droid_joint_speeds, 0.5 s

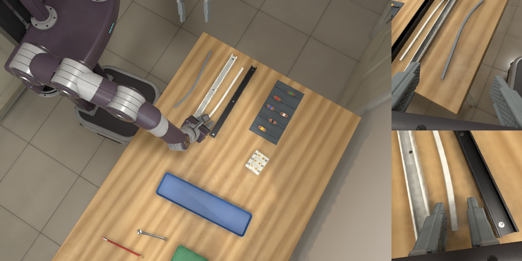R joints 2 74 13 66 78 42 39, 574 -56 20, 22 65 -73, 95 -31 0, 30. L joints 43 41 18 112 68 51 -15, 387 274 154, 36 -65 -67, -93 -16 -34, 94. Torso joints 770. Base. Camera 679 -391 1318, -10 21 -97, 92 39 -1

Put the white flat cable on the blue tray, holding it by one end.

[0.00, 0.00, 0.00, 0.00, 0.00, 0.00, 0.01, 1.00, 0.00, 0.00, 0.00, 0.00, 0.00, 0.00, 0.00, 0.00, 0.000, 0.000, 0.000, 0.000]
